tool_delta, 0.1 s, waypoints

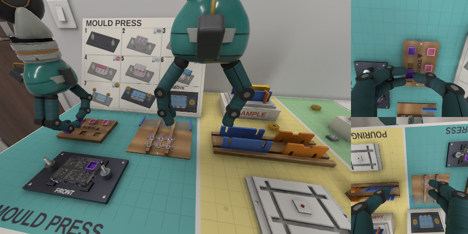R 39 123 182, 0 100 0, -99 0 14, 79, tips 0 -49 145, 12 47 147, -12 47 147. L -243 196 259, -1 100 1, 15 -1 99, 11, tips 0 15 129, 12 -13 130, -12 -13 131. Base. Head -12 34. Camera 241, 0 57 82, 100 0 0

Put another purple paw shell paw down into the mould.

R501501501500500499501t500500500i500500500m500500500 L472466485501499500489t500495498i500504498m500504498 B500500500 E502499
